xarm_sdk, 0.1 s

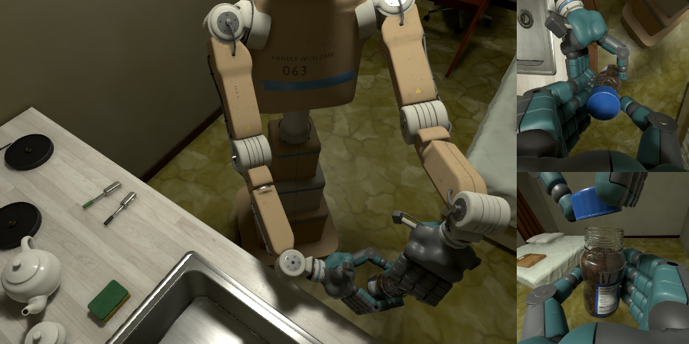R 676 95 67, 28 94 -19, 93 -32 -18, 68, tips 0 -48 180, 43 46 184, 14 46 184, -14 46 184, -43 46 184. L 695 114 194, 0 -14 -99, -74 67 -9, 56, tips 0 44 180, 43 -37 183, 14 -37 183, -14 -37 183, -43 -37 183. Camera 964 -289 1027, -60 9 -80, 16 99 -1
right.set_servo_cartesian([676.3, 94.9, 66.6, -135.2, -74.9, 27.3])
right.set_gripper_position(370)
right.move_thumb(0.0, -48.1, 179.8)
right.move_index(42.7, 45.7, 183.5)
right.move_middle(14.2, 45.8, 183.6)
right.move_ring(-14.2, 45.7, 183.5)
right.move_little(-42.7, 45.7, 183.5)
left.set_servo_cartesian([695.1, 114.4, 193.9, -174.8, -6.0, -132.8])
left.set_gripper_position(302)
left.move_thumb(0.0, 44.1, 179.8)
left.move_index(42.7, -37.3, 183.2)
left.move_middle(14.2, -37.3, 183.2)
left.move_ring(-14.2, -37.4, 183.2)
left.move_little(-42.7, -37.3, 183.2)

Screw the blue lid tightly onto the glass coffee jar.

right.set_servo_cartesian([676.2, 95.0, 70.1, -135.0, -74.9, 27.2])
right.set_gripper_position(289)
right.move_thumb(0.0, -23.4, 174.3)
right.move_index(42.7, 32.8, 181.5)
right.move_middle(14.2, 32.9, 181.6)
right.move_ring(-14.2, 33.8, 181.5)
right.move_little(-42.7, 33.0, 181.6)
left.set_servo_cartesian([695.1, 114.4, 193.7, -174.8, -6.0, -132.8])
left.set_gripper_position(222)
left.move_thumb(0.0, 18.7, 173.4)
left.move_index(42.7, -25.7, 180.6)
left.move_middle(14.2, -24.2, 180.1)
left.move_ring(-14.2, -25.8, 180.6)
left.move_little(-42.7, -26.7, 180.6)
